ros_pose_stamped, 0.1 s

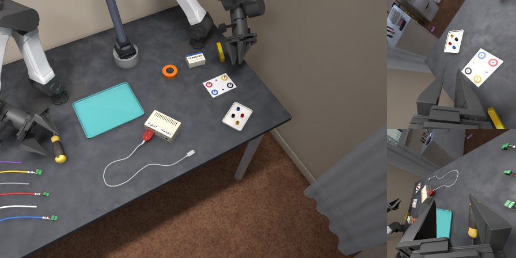R 309 -368 899, 66 57 -49, 26 -78 -57, 75. L 307 314 906, 72 -22 -66, -67 -44 -59, 26. Camera 870 -221 1730, -41 27 -87, 49 87 4
right_pose: {position: {x: 0.3091, y: -0.3683, z: 0.8994}, orientation: {x: -0.862, y: -0.005, z: -0.384, w: 0.331}}
right_gripper: {position: 0.0750}
left_pose: {position: {x: 0.3073, y: 0.3136, z: 0.9059}, orientation: {x: -0.751, y: 0.514, z: -0.395, w: 0.125}}
left_gripper: {position: 0.0259}

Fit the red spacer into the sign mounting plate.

left_pose: {position: {x: 0.3188, y: 0.3105, z: 0.9062}, orientation: {x: -0.696, y: 0.602, z: -0.359, w: 0.155}}
